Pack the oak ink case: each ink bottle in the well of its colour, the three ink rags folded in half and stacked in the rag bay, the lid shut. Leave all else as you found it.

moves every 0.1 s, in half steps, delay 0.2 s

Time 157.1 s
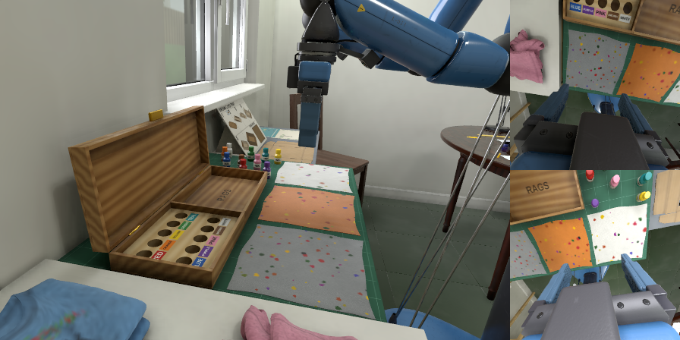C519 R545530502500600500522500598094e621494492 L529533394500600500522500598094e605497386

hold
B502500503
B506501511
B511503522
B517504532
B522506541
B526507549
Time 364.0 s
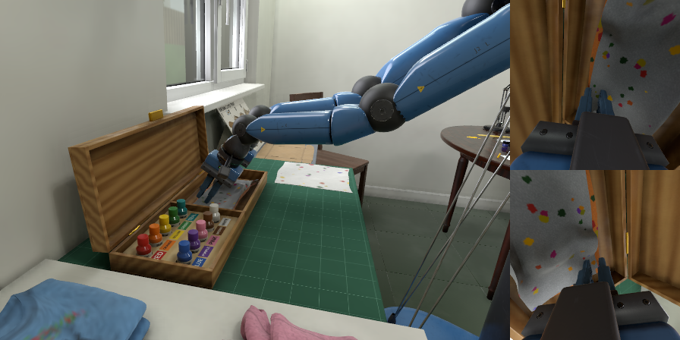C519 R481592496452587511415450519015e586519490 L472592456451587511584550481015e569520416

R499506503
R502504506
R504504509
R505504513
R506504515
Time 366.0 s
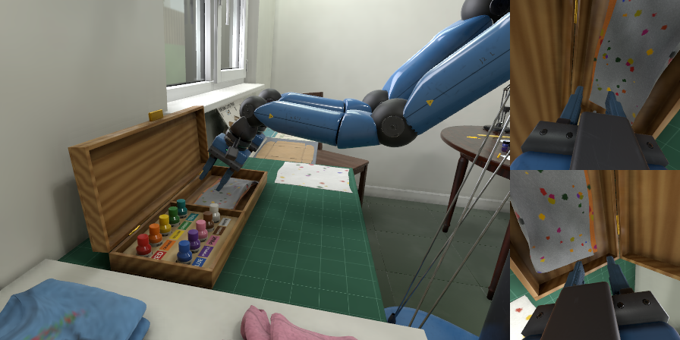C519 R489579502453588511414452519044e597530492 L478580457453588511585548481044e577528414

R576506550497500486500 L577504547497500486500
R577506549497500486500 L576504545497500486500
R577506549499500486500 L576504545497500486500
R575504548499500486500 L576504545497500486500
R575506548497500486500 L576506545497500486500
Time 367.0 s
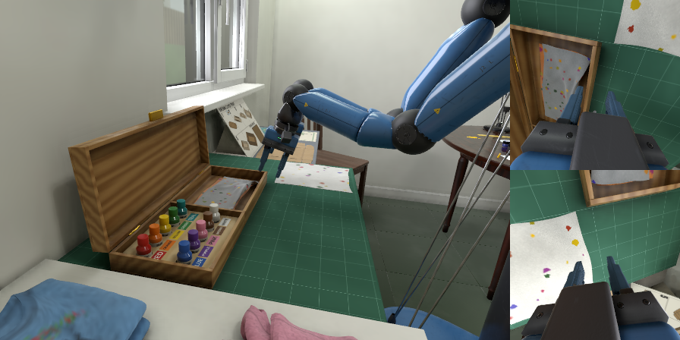C519 R530579527475597506406475521044e619543501 L520581482475597505594525479044e591533424

R574518546496502484500 L575516543498500484500
R574522546497502486500 L575520543496500484500
R572522545499500486500 L573520544497500486500
R563520540499500486500 L564520537497500486500
R554516532497500488500 L553516531499500487500
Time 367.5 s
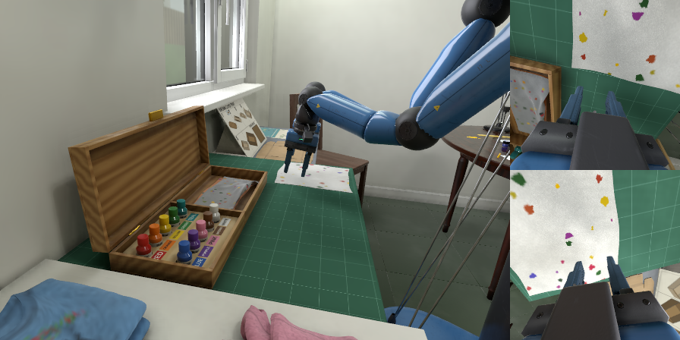C519 R551584540488599503403488522044e627546504 L541585494489599502597511478044e596532430

R543514526498500490500 L542512524500500489500
R532510520499500492500 L533510519500500494500
R522506513 L522506513499500496500
R514502509501500497500 L514502507499500496500
R509500505 L509500505
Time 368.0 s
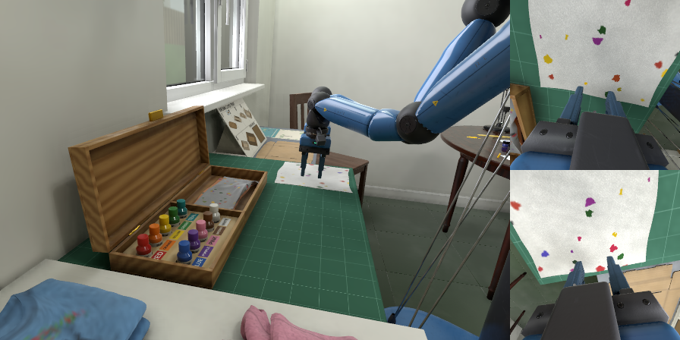C519 R565589549499600501403498522044e631547506 L555589502499600500598501478044e599530435

R503500501499500498500
hold
R500500500 L500500500
hold
hold
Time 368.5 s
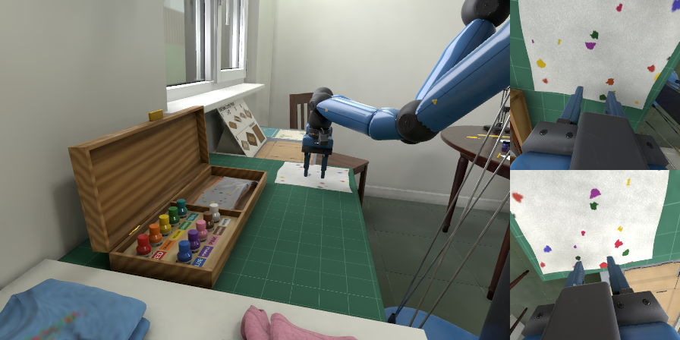C519 R567589550500600500403500522044e632547506 L557590503500600499598500478044e599529436

R502506499 L500506500
R502514499 L497512499
R502520499 L497518499
R504522500 L497520499
R504520500 L497518499
R502516499 L497514499
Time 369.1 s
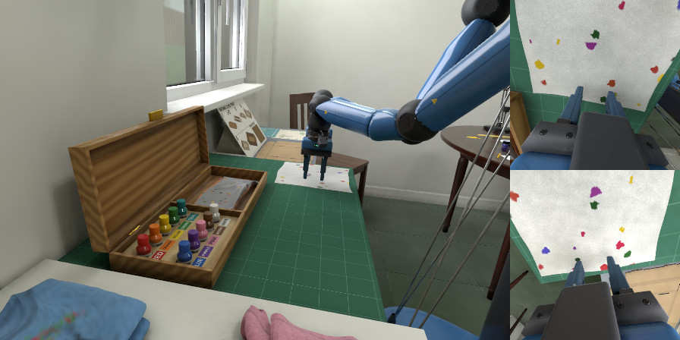C519 R567592550500600500403500522044e632547506 L556592503500600499598500478044e599529436

R502512499 L498510501
R502508499 L500506500
L500502500
hold
L500500500
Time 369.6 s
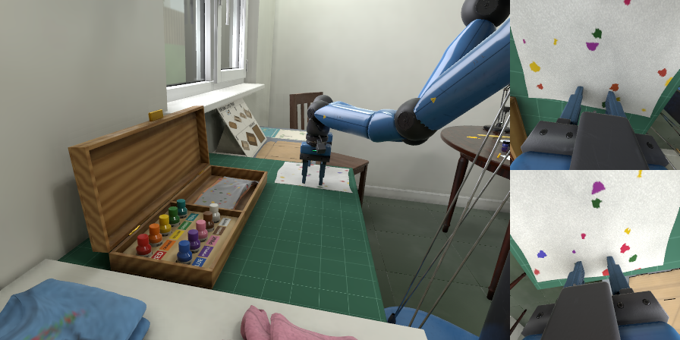C519 R568596550500600500403500522044e633548505 L556596503500600499598500478044e599528437

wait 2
R500502500 L500502500
L500506500
R500502500 L500506500
R500504500
hold
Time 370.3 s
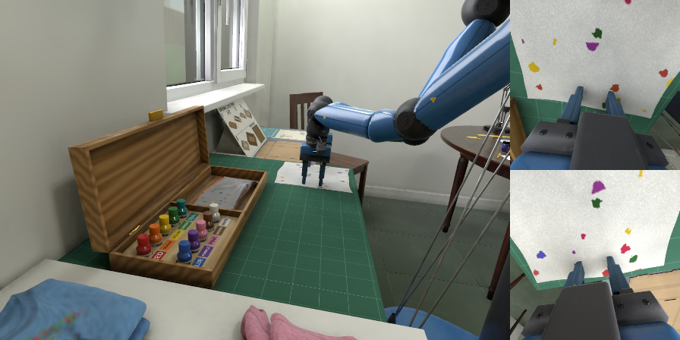C519 R568596550500600500403500522044e633548505 L556596503500600499598500478044e598528437

R500506500 L500508500
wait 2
R500506500500500500490 L500506500500500500490
R500506500500500500490 L500506500500500500490
R500506500500500500490 L500508500499500498490
L500508500501500497490
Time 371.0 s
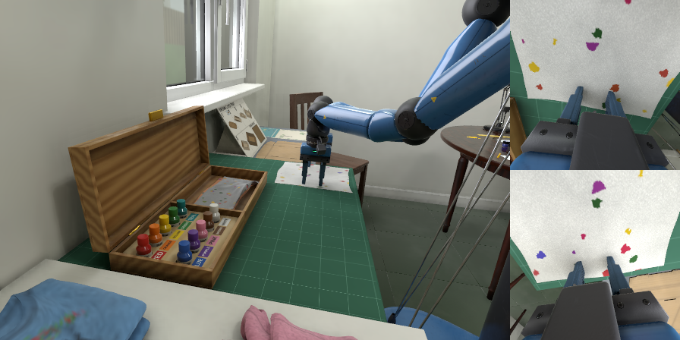C519 R568596550500600501403500522044e633548505 L556596503500600499598500478044e598528437

R498504501498500501490 L502506499502500499490
R498506501498500501490 L502508499500500500490
R498506501500500500490 L502508499499500498490
R500506500500500500490 L499508498499500498490
R498506501500500500490 L499508498500500500491
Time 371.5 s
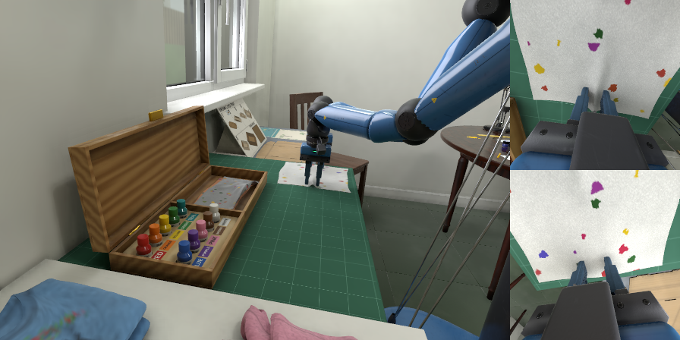C519 R568596550500600500403500522034e633548505 L556596503500600500598500478025e599528437

R498506501500500500490 L501508497500500500492
R500506500500500500490
R500506500500500500492 L502510499499500498495
R500506500500500500494
hold
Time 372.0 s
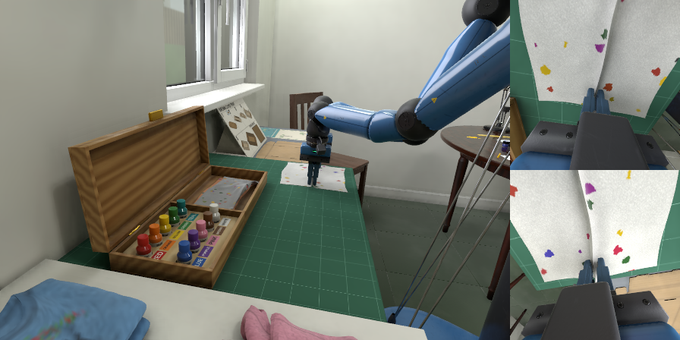C519 R568596550500600501403500522012e633548505 L555596503500600500598501478006e599528437

hold
L501508497
hold
hold
hold
hold
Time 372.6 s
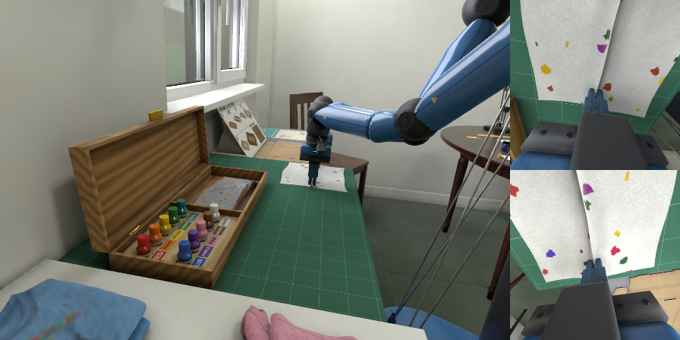C519 R568596550500600501403500522003e633548505 L556596503500600500598500478003e598528437

hold
hold
L502510499
hold
hold
hold
hold
L501508497
hold
L501510497
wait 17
R498508501 L501512497
hold
R498506501 L501510497
hold
hold
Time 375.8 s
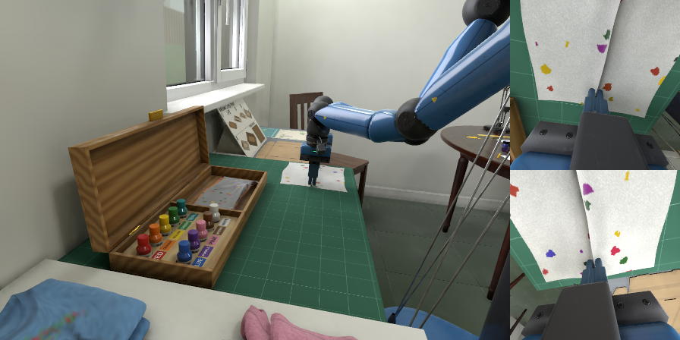C519 R568596550500600501403500522003e633548505 L556596503500600500598500478003e598528437

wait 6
R498506501498500501497
hold
hold
hold
hold
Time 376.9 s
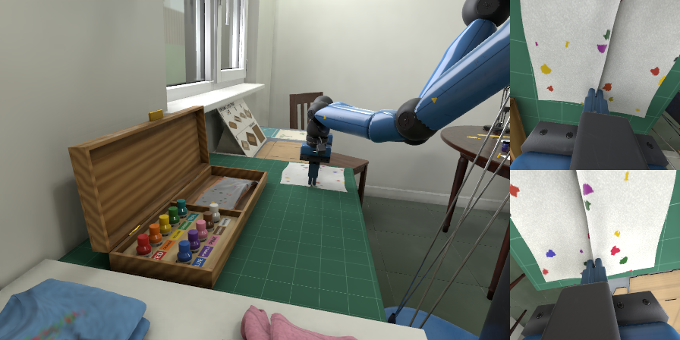C519 R568596550500600500403500522003e633548505 L556596503500600500598500478003e598528437

hold
R498496501501500504500 L499500498499500503500
R498482501501498508500 L499488498500500506500
R496466501503498512500 L498468501503500512500
R496452501503500514500 L498452501503500514500
R496440501503500518500 L499440498503502518500
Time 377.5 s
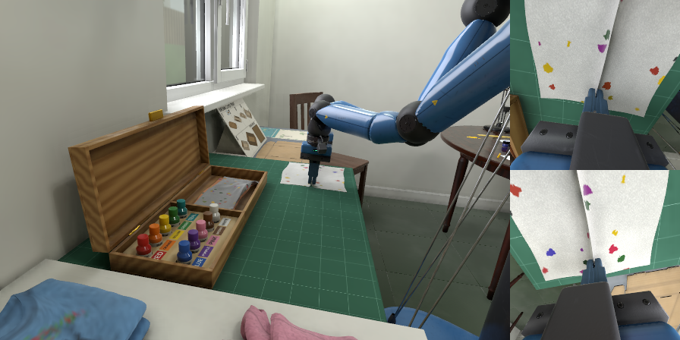C519 R567594550496600501402496522002e634548505 L555595503496600501598504478003e600530436

R494430500504500522500 L497430499504502522500
R492424501505500524500 L496424500505500524500
R492420501506500526500 L494420500504500526500
R492416501504500526500 L493418498504500526500
R488416496505500528500 L491416495504500526500
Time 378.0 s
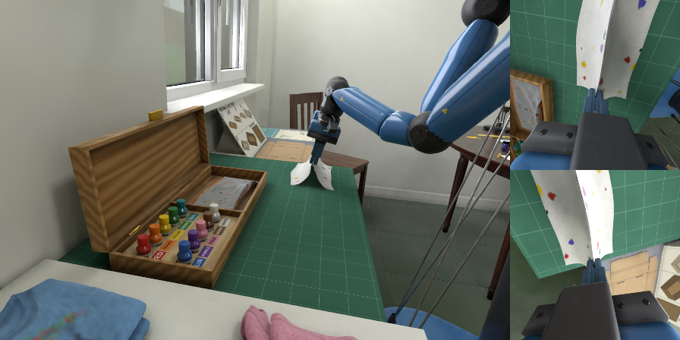C519 R566575550477597506405476521002e638549503 L554576503477597506595523478003e605534432

R478424483506500526500 L482422481504500526500
R470434467505500524500 L471434466505500524500
R460454449 L462456448504500516500
R455476436500498506500 L455476436
R454490432 L451490431
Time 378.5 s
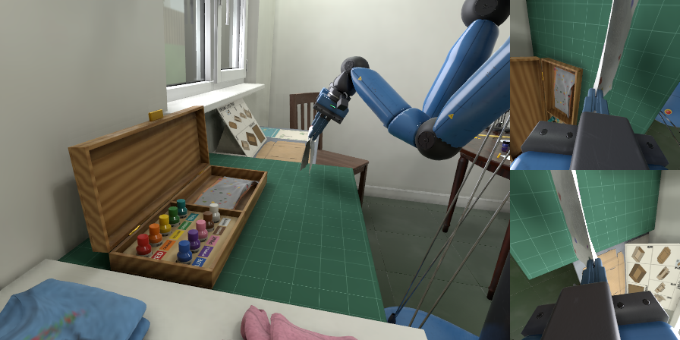C519 R560555545455589510414454520002e640550502 L550555498456589510587546480003e609537429

R453498430 L453498430
R454500432 L455500430
R454498432 L455500430499498503500
R455498430 L454498432
R455500430 L453498430
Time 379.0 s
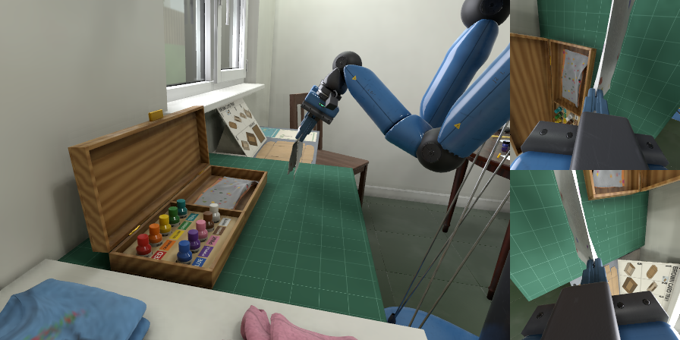C519 R547553527454588510414453519002e635549499 L537553479455589511586547480003e606541419

R454500432501500502500 L453498430
R454498432 L454500432
R452498433 L452500433499500503500
R449500436 L448498434
R441498444 L440498442
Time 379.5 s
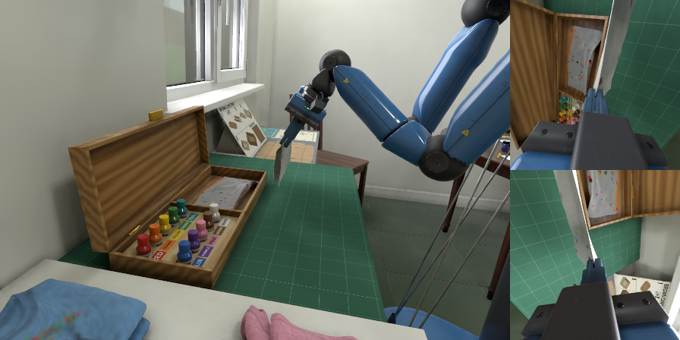C519 R534553508453588510414452519002e627547494 L524553460454588510586547480003e603543411

R433498451499500503500 L433500451
R426502465 L426502465501500502500
R421502475501500502500 L421502475
R419500487 L419500487
R419500498 L419500496
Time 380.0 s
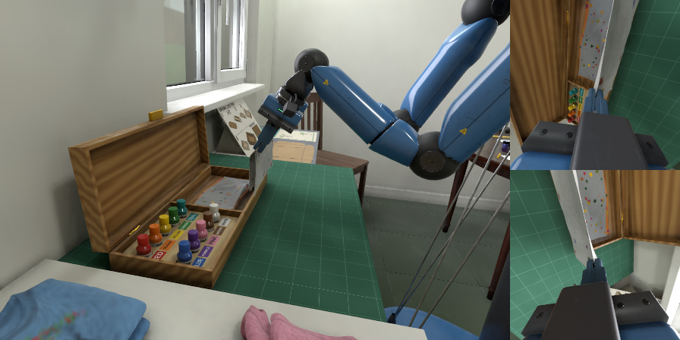C519 R516553494453588510415452519002e615542490 L505554447453588510585548480003e595541407

R418502505499500503500 L417502503501498504500
R418502509 L419502508
R425504511 L426504510
R433506509501500504500 L433506509
R442510510 L443510508499500503500
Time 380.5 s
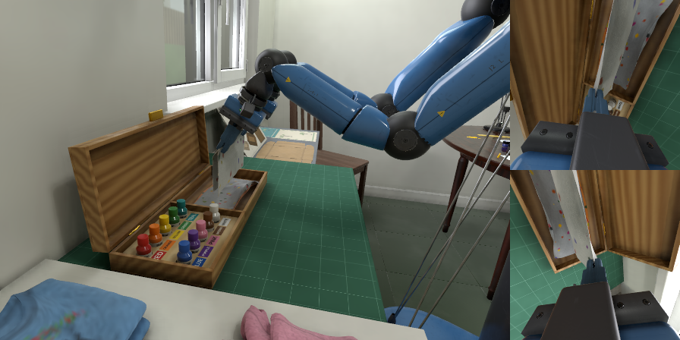C519 R493554494452587510415451519002e598531489 L483554447452587510585549481003e580532409

R452514510 L454514508
R461516511 L462516508
R468518511 L469516508
R473516508 L473516508
R480514508 L479514506
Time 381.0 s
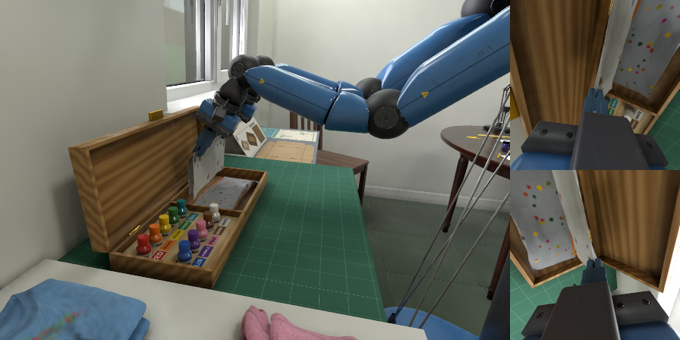C519 R479558496451587511415450519002e587521490 L469558449452587510585549481003e570522412

R485512506 L484510504
R489506504 L491506504
R494504502 L494504502
R496502501 L496502501
hold
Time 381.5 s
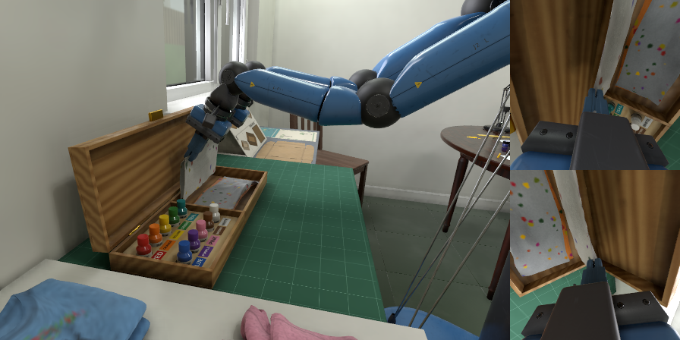C519 R474561497451587511416450519002e583515490 L464562450452587510585549481003e566517413

hold
hold
hold
hold
hold
